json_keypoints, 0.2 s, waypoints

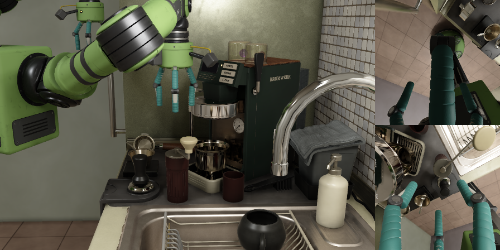R 219 -413 236, 0 0 -100, -89 -45 0, 76. L 413 -20 334, 0 0 -100, 0 -100 0, 102. Camera -604 -845 439, 87 42 -26, 44 -90 0
{"right": {"points": [218.7, -413.7, 355.9, 261.3, -391.8, 235.9, 175.7, -435.2, 236.0]}, "left": {"points": [412.9, -20.1, 453.8, 412.9, -81.2, 333.9, 412.9, 40.8, 333.8]}}

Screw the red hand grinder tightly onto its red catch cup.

{"right": {"points": [210.7, -419.8, 335.9, 241.3, -382.9, 215.9, 179.5, -456.3, 216.0]}, "left": {"points": [412.8, -20.3, 453.7, 412.7, -81.3, 333.7, 412.7, 40.7, 333.7]}}
